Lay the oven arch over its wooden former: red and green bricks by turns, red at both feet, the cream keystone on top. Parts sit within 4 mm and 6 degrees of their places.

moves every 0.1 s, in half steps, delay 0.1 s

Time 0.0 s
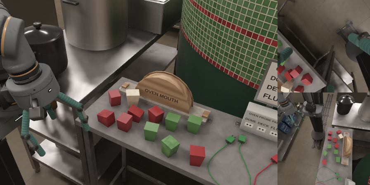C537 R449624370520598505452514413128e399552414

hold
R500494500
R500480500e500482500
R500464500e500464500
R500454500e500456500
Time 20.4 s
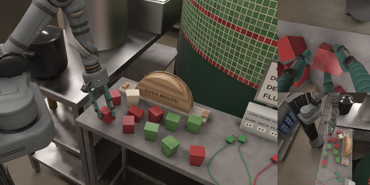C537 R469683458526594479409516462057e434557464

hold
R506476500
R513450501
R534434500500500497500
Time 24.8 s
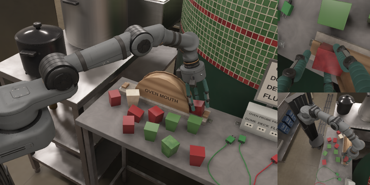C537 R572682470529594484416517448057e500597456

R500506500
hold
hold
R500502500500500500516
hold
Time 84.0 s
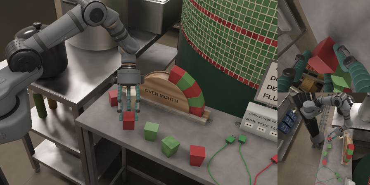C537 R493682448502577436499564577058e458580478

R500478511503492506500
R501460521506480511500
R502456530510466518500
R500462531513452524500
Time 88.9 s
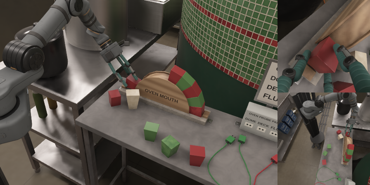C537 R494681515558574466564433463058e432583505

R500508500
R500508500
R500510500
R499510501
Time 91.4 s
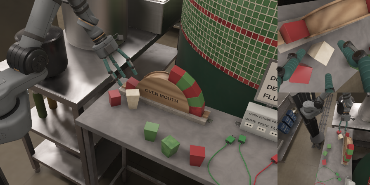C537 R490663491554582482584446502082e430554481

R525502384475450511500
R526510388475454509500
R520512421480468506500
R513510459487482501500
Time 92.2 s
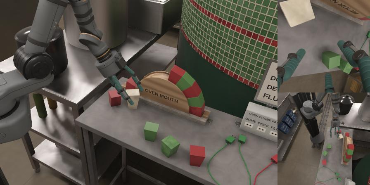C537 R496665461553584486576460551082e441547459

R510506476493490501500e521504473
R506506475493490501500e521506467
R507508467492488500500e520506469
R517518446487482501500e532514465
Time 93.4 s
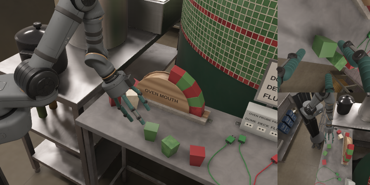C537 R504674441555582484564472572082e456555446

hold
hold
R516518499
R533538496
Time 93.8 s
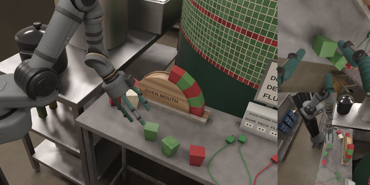C537 R505674440555582484564472572082e456555446

R541554493
R541558490500500500487
R534548491
R524532493501500499465
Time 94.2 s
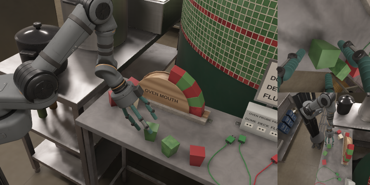C537 R513686438554582483564473572081e466565447

R513514496
hold
R499498501500500500500
R499496501
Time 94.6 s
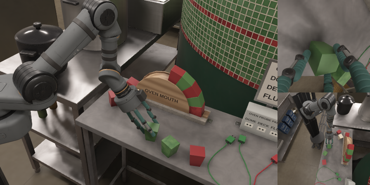C537 R516689438555582483564472572058e470569447

R500490500
R500482500
R500474500
R499470501
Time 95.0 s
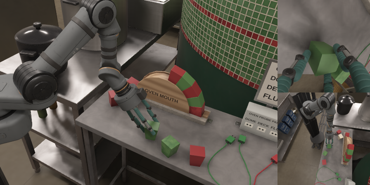C537 R515686438555582483564472572058e469567446

R499478499
R499492499
hold
hold
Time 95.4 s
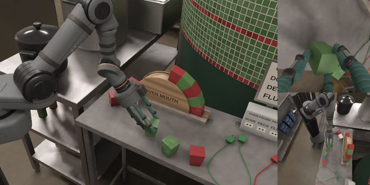C537 R515683438555582483564472572058e467564444

R496478513504506499500
R492458525511514497500
R489452534520528497500
R486458537528540494500
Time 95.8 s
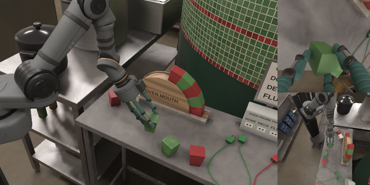C537 R514677441554582484569467565058e463560445

R486462542535548493500
R485464544538554493500
R485464544538556493500
R485464547538556493500
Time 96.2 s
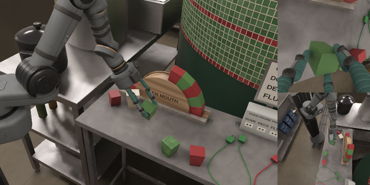C537 R511668450553584486584451523058e455553446

R485466547538556493500
R482470547537558494500
R480472548537558494500
R479474550535558493500
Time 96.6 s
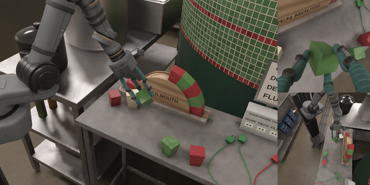C537 R508661461551585487580447471058e448549448

R479476550535558493500
R479478552534558494500
R479480552534558494500
R478484554533560493500
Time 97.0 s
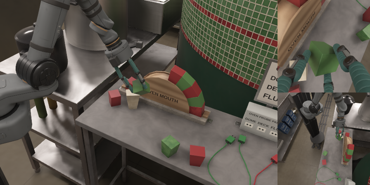C537 R503656472550586487554457427058e442547453

R479486555533560493500
R479490555533560493500
R479494555531560491500
R480498557530560493500
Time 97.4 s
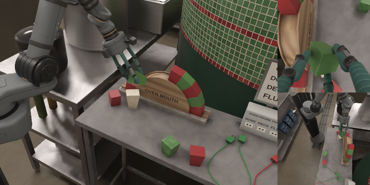C537 R498654484548586485511477403058e439548460

R482504558530560490500
R485510558530560490500
R486514557528560489500
R490518555528560489500
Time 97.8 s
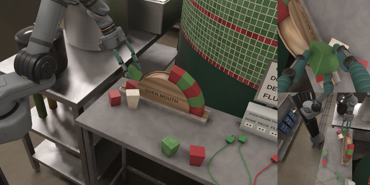C537 R495655497547587482465499406058e437552470

R493524552528560489500
R496530550525558489500
R499538550523550489500
R502542547517540491500
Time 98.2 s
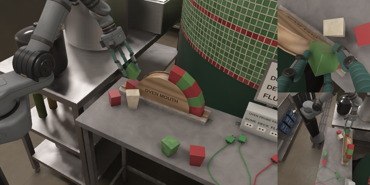C537 R494661508545586477428520433058e438560482

R507542533510524493500
R510536516
R507520504
hold
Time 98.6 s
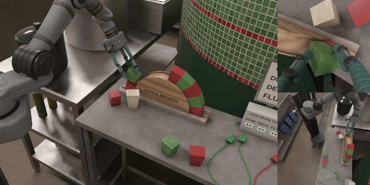C537 R495670514545586476420527446058e439570491

hold
R500498500500500500500
hold
R501500499
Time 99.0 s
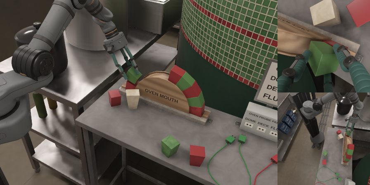C537 R495670514545586476420527446058e440570491

R503502497500502500500
R506504497
R506506497
R506508497501500501500
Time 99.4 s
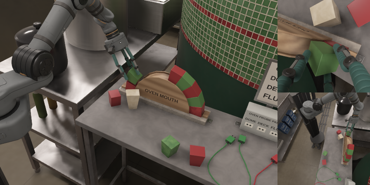C537 R496671514545586476420526447058e440571491

R506506497
R506506497
R506506497
R506506497
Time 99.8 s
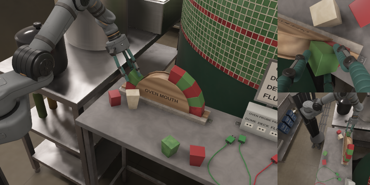C537 R497673513544587476419526447058e442571491

R506506497
R506506497
R503504497
R501502499
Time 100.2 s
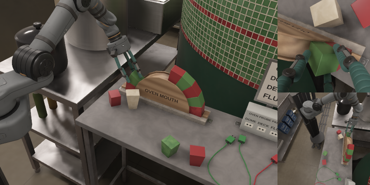C537 R498674512544586476420526447058e443572491

hold
hold
R501502499500500500516
hold
R500500500
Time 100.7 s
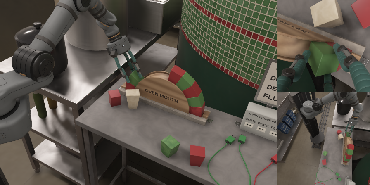C537 R499674512544586476419526447061e443572491

R497494503
R487478504
R477460506
R470444499507506504500
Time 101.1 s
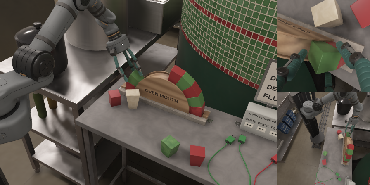C537 R497671513544587476420526447074e442571490

R466438489517512508500
R466442469530522518500
R466452452540530525508
R466470435547536532500
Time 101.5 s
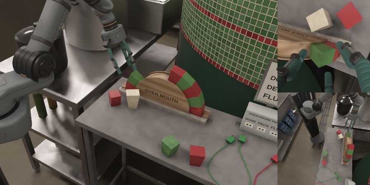C537 R489658509534593487412527461074e439559480

R463492424548540539500
R466518424544542544500
R470538431543542545500
R477548444536538544500
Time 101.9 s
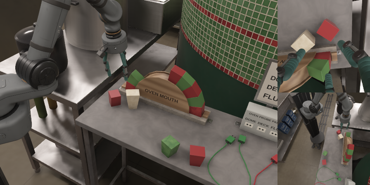C537 R481659494507599514400508496082e443547454

R484548456528530537500
R487548473518520524500
R490544484507510513500
R493528493503504506500
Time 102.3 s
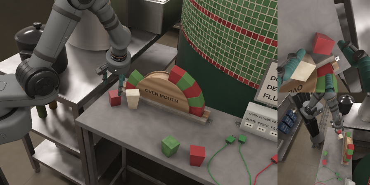C537 R478669485490594532402485515082e455551441

hold
hold
hold
hold
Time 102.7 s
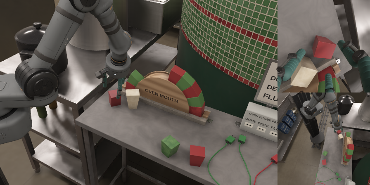C537 R477671485489594533403483516082e458553441

R499524510
R496546518
R494562523
R494566523499500499487
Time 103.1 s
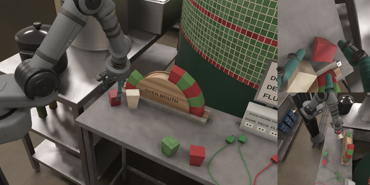C537 R476678487489594532403483516082e460556444

R494556520
R494538514500502500466
R497518506
hold
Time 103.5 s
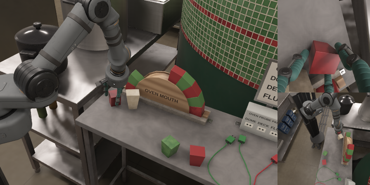C537 R475689491489594531403483517062e464565451

R501496501
R501494501
R500490500
R499482499
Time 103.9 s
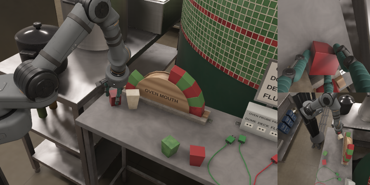C537 R475689491489594532403483517058e464565451

R499474499
R499470499
R500480500
R500492500
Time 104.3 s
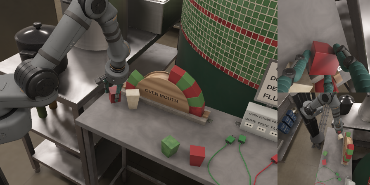C537 R475683491489594532403483517058e462562449

hold
hold
R500474500
R501448501
R500426500500498497500
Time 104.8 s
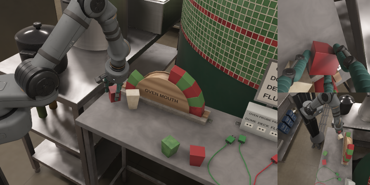C537 R475681491489594532403483517058e461559449

R503412500500496494500
R510410501501490479500
R518414504501484462500
R528414508496476451500
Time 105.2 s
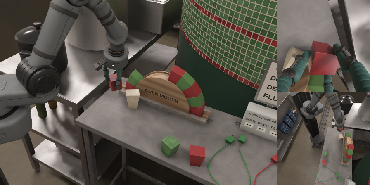C537 R477663491495595532401491513058e450548442

R541412515487472448500
R550424527479472453500
R552444538470474462500
R553474552462476468500
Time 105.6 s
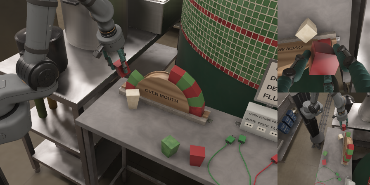C537 R484645494523594526404526492058e434541441

R554502565456476470500
R550528563449476478500
R544548552443478483500
R535558532449482489500
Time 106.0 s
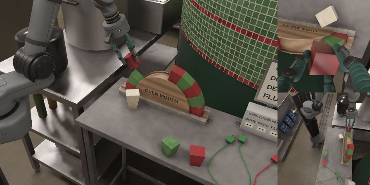C537 R495645506538593501414536464058e435547464

R524558515460488494500
R517550503476492499500
R511540500490496499500
R506522497
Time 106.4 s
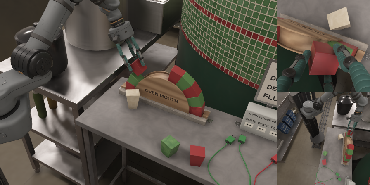C537 R501657510542588476419525447058e441563485

hold
hold
hold
R500500500
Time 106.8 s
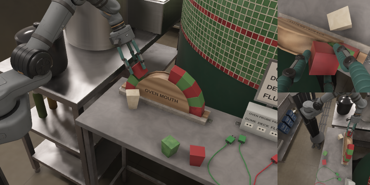C537 R502660510543587476419525446058e442564486

R503504500
R504506499
R504508499
R504508499
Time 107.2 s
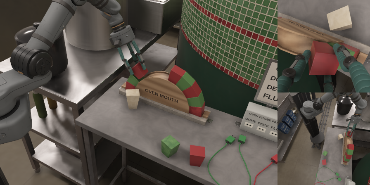C537 R503661510543587476419525446058e442565486

R504508499
R504506499
R504506499
R504508496
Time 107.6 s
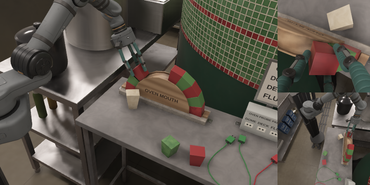C537 R504663509543587476419525446058e443566486

R504508496
R503506497
R503504500
hold
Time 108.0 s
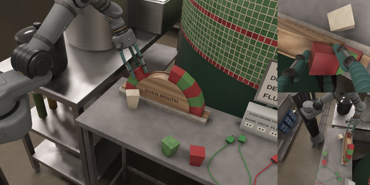C537 R505664509543587476419525446058e444567486

hold
hold
R501500499500498500516
hold
